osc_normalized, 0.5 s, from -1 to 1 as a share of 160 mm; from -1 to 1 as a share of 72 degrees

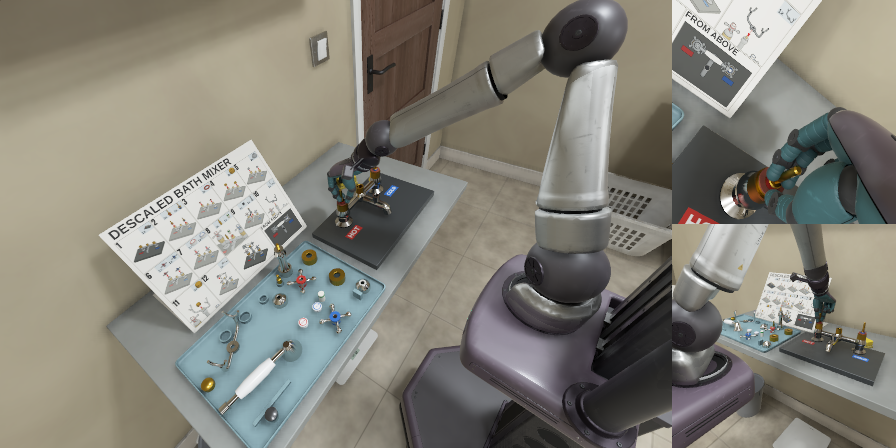R 575 -20 940, 0 0 -100, 100 8 0, 5, tips 15 34 124, 23 54 123, 6 55 123, -10 41 62, -21 39 56. Base. Camera 121 470 1504, 50 -50 -71, -76 -65 -9

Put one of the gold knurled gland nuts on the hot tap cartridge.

[0.005, 0.001, 0.002, 0.000, 0.000, 0.000, 0.58, 0.002, -0.007, 0.000, -0.010, 0.011, 0.001, -0.002, 0.008, 0.001, 0.001, -0.004, 0.024, -0.003, 0.002, 0.014, 0.000, 0.000, 0.000]
